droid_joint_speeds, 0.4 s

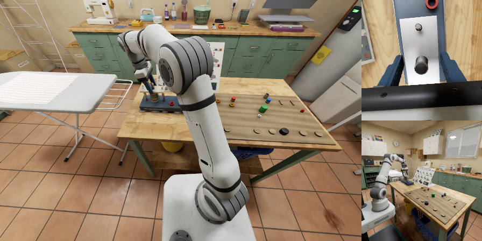R joints -33 30 74 -11 86 -48, 557 272 134, -3 -25 -97, -99 12 0, 60. Torso joints 321. Base. Camera 0 147 527, 63 -3 -77, -5 -100 0

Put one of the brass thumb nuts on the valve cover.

[0.00, -0.02, -0.14, 0.00, 0.16, -0.08, 0.46, 0.000, 0.000, 0.000, 0.000]
